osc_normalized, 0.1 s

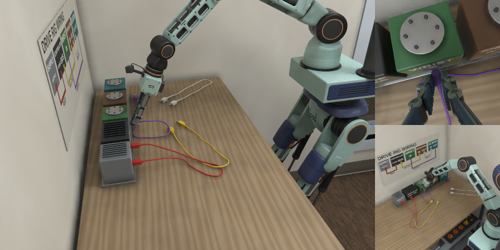R 744 5 59, 41 0 -91, 0 -100 0, 15. Base. Camera 736 1088 649, -14 -85 -51, -98 19 -3

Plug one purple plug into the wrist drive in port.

[0.020, 0.000, 0.000, 0.000, 0.000, 0.000, 1.00, 0.000, 0.000, 0.000]
